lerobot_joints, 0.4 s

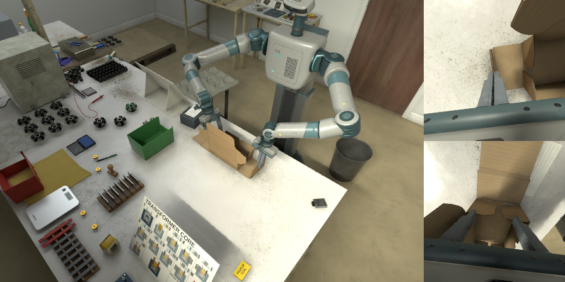R joints 68 43 -83 104 -98 69 -30, 573 -140 870, 0 33 -94, -100 1 0, 90. L joints 85 38 -110 107 75 -65 71, 573 175 846, 8 -6 -99, -3 -100 6, 2. Torso joints 751. Base. Camera 1480 620 2015, -53 -47 -71, -65 76 -1
{"right_j1.pos": 68.2, "right_j2.pos": 42.6, "right_j3.pos": -83.0, "right_j4.pos": 104.2, "right_j5.pos": -97.6, "right_j6.pos": 69.3, "right_j7.pos": -30.0, "right_grip.pos": 71, "left_j1.pos": 85.1, "left_j2.pos": 38.0, "left_j3.pos": -109.5, "left_j4.pos": 107.2, "left_j5.pos": 75.5, "left_j6.pos": -65.0, "left_j7.pos": 71.4, "left_grip.pos": 2, "t1.pos": 751.2, "forward.pos": 0.0, "left.pos": 0.0, "turn_left.pos": 0.0}

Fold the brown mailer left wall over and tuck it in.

{"right_j1.pos": 67.3, "right_j2.pos": 41.3, "right_j3.pos": -83.9, "right_j4.pos": 101.4, "right_j5.pos": -96.2, "right_j6.pos": 70.2, "right_j7.pos": -31.4, "right_grip.pos": 72, "left_j1.pos": 86.3, "left_j2.pos": 41.7, "left_j3.pos": -105.8, "left_j4.pos": 109.4, "left_j5.pos": 80.5, "left_j6.pos": -62.3, "left_j7.pos": 68.0, "left_grip.pos": 0, "t1.pos": 749.5, "forward.pos": -0.1, "left.pos": -0.1, "turn_left.pos": 0.0}
